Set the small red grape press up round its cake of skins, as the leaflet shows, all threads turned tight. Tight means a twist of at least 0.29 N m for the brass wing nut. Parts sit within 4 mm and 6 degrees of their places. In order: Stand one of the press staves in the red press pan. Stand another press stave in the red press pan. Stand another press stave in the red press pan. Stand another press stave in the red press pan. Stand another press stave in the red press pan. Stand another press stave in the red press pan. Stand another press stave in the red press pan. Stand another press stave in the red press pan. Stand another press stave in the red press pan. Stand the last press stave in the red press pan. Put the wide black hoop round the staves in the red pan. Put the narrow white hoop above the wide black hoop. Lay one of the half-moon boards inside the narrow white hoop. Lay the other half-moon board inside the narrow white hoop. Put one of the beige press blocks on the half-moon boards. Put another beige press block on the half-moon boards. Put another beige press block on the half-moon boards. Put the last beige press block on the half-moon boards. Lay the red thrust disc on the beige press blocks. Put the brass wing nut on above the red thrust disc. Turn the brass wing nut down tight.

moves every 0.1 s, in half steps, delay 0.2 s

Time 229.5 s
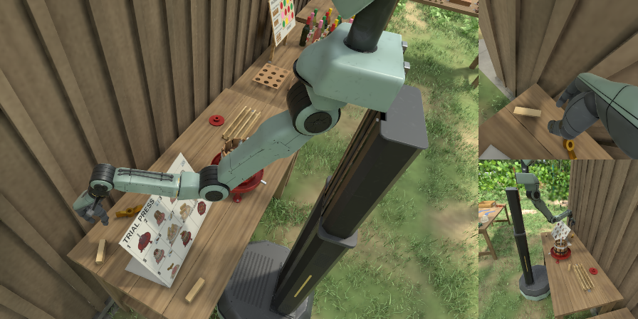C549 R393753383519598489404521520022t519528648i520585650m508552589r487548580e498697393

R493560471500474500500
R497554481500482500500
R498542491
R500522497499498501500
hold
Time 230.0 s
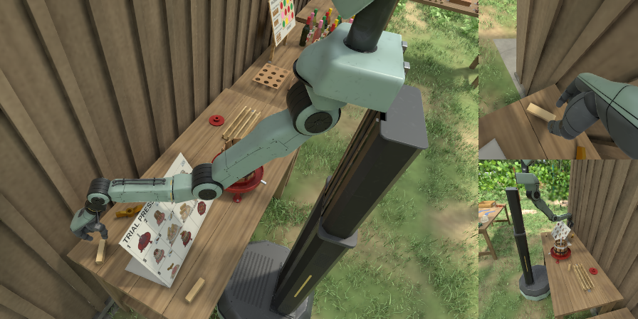C549 R391767375522597495403522494022t519528648i520585650m508552589r487548580e493693392

R501500501
hold
hold
R500516500
R500534500
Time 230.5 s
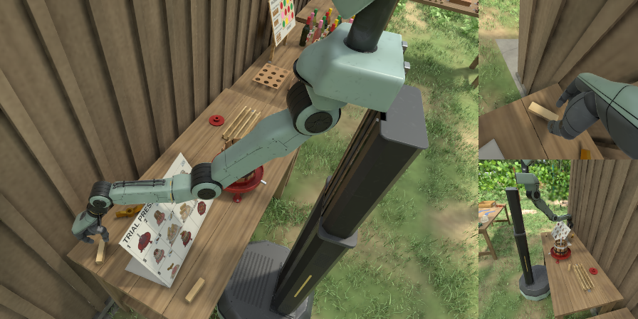C549 R391770374521598494402521493022t519528648i520585650m508552589r487548580e492693392

R500540500
R500540500501502501500
R499536501
R500530500
R500516500
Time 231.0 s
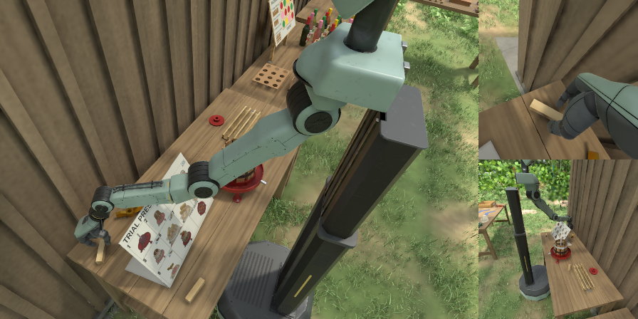C549 R391779374521598494402521494022t519528648i520585650m508552589r487548580e490690392

R500504500
hold
hold
R500500500
hold
hold
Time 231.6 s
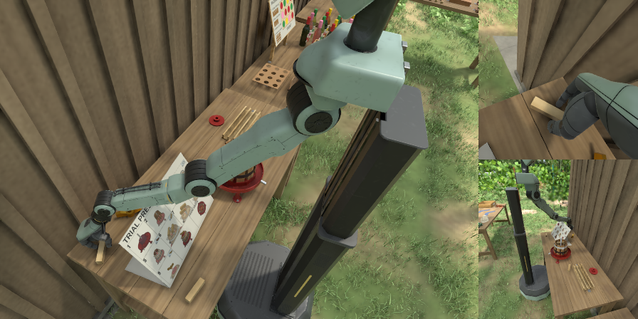C549 R391783374521598495402521494022t519528648i520585650m508552589r487548580e487688391

Rt500502500i500498500
Rt500506500i500494500
hold
Ri501494500
Rt500504500i501494500
Ri501494500
Rt500503500i500494500
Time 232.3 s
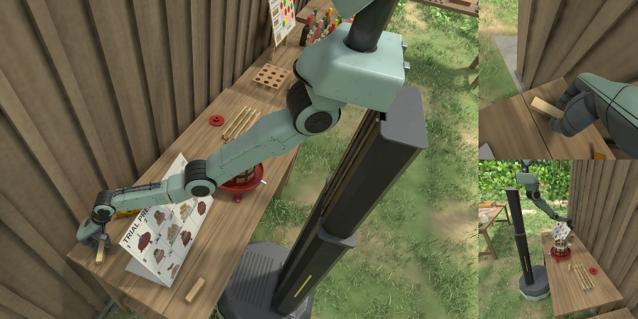C549 R391783374521598495402521494013t520534648i521578650m508552589r487548580e487688391

Rt500500499i500498500
Rt501505499i501494498m500500499r500500499
Rt501511497i502489496m500500496r500500496
R500498500t501514496i502487495
R500480500m500500496r500500496
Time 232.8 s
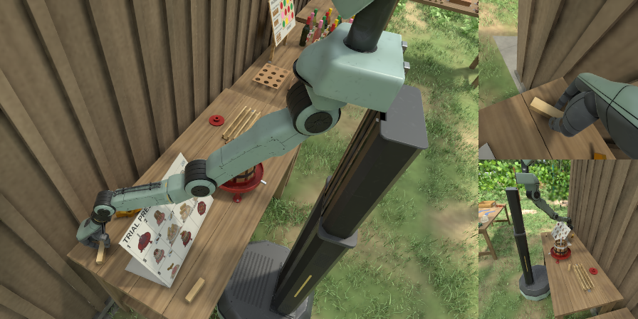C549 R391783374521598495402521494009t520535648i521573650m508552589r487548579e487688391

R500460500t501514496i502487496m500500496r500500497
R500448500t501513497r500500497
R501446499t501512497m500500496r500501497
R500450500m500500496r500501497
R500460500
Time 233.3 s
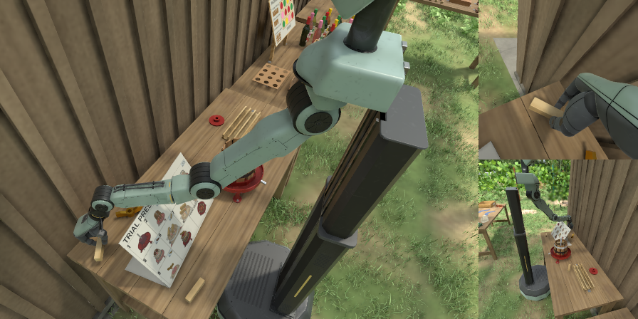C549 R391774374520598495402520494007t520537648i522574650m508553583r487548573e491692392

R499476501m500500497r500501497
Rm500501497
hold
Rm500501498r500501498
hold
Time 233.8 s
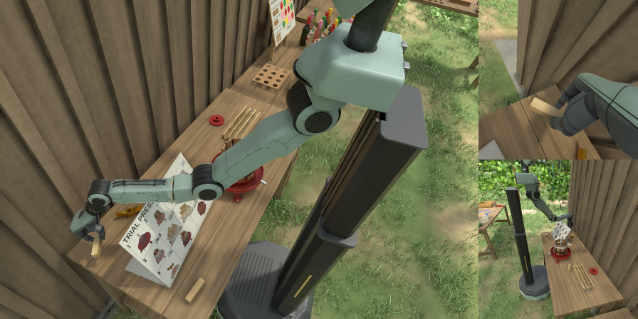C549 R391767374521598495402521494007t520537648i522573650m508554577r487550569e493694392

hold
B500500502
B499500507
B497500514
R501498499 B496500521
R502498496 B495500529
B493500535
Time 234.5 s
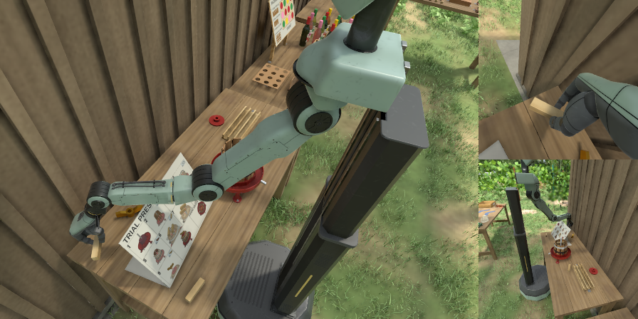C549 R392767369521598495403521491008t520537648i522573650m508554576r487551567e494693388

B492500541
R502498499 B491500546
R502498499500498500500 B490500552
B489499556
B489499560
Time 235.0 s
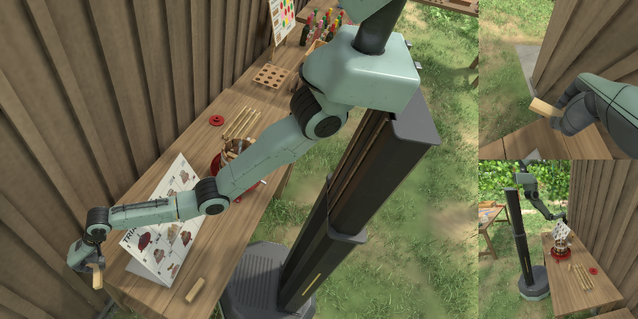C549 R400767343522598498405521478008t520537648i522573650m508554576r487551567e498693377

B489499562
B488499563
R500500500 B487499565
B487499566
R502498499 B488499565
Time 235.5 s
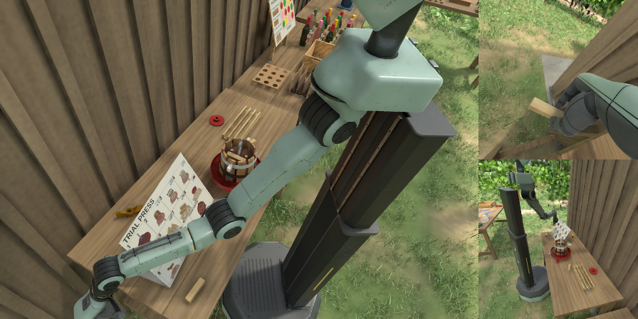C549 R423767301521598503413521456008t520537648i522573650m508554576r487551567e510693357

B488499564
B488499562
B489499559
Rt502512497r500501500 B490499556
B490499551
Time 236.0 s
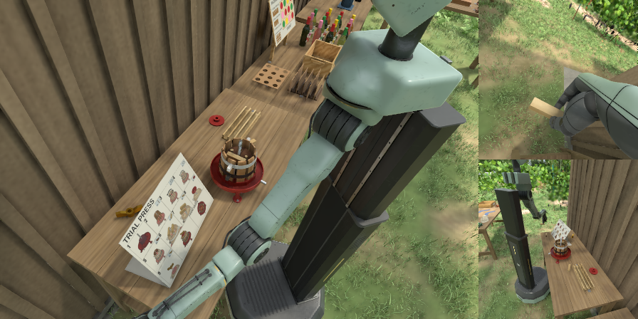C549 R457767264520598509427521435008t520537648i522573650m508554576r487551567e528693340

B491499546
R498500502 B492499541
B493499536
B495500529
B496500522
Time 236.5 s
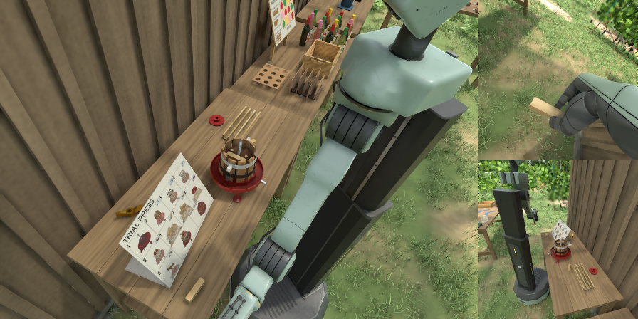C549 R490767242518598513441521422008t520537648i522573650m508554576r487552567e544693330

R498500502 B497500515
R497500504 B499500508
R498498502 B499500501
R498500500 B495500494
B490500485
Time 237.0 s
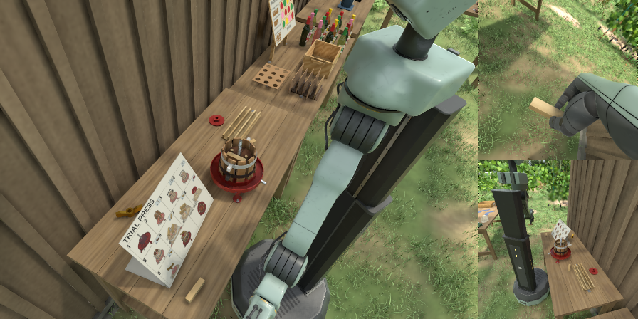C549 R503767235517598514447521418008t520537648i522573650m508554576r487552567e550693327

B485500476
R501496504500502500500 B479500468
R499496504 B474501462
B470501455
B467501450
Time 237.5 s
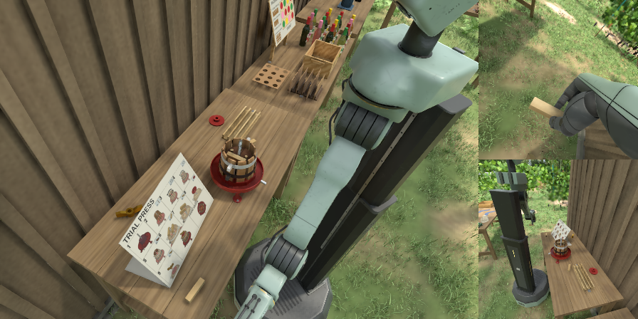C549 R497767248518598513440521423008t520537648i522573650m508554576r487552567e552693337

B464502445
R500500502 B460502440
B458502438
B456503435
B455503433
